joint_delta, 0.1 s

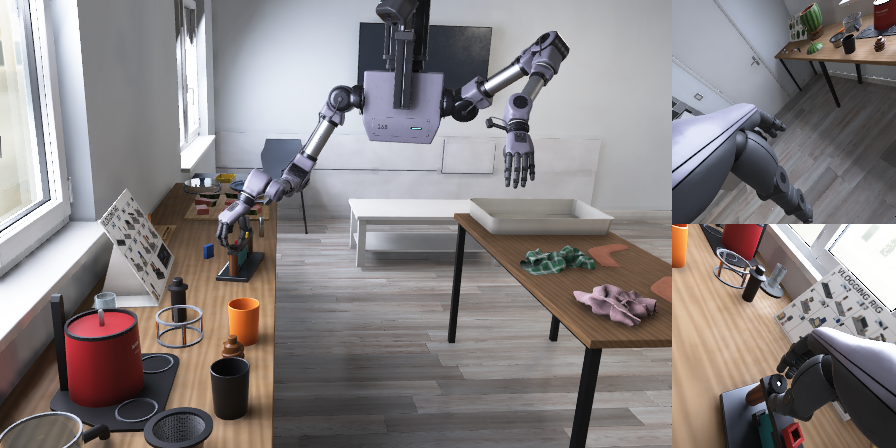R joints 4 29 95 2 -72 47, 482 -506 126, -1 -1 -100, 74 -67 -1, 31, tips 15 24 124, 23 70 126, 5 70 125, -11 40 66, -27 38 59. L joints -25 133 126 52 -26 87, 517 347 406, 0 0 -100, -100 0 0, 96, tips 15 12 123, 26 -105 124, 5 -106 125, -16 -106 122, -40 -102 103. Torso joints 774. Base. Camera 2255 115 743, -95 -15 -28, -16 99 3

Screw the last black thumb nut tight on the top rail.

R453606519753627231501t500500500i501501500m500500500r500500500l500500500 L500501500499500501500 B500500500
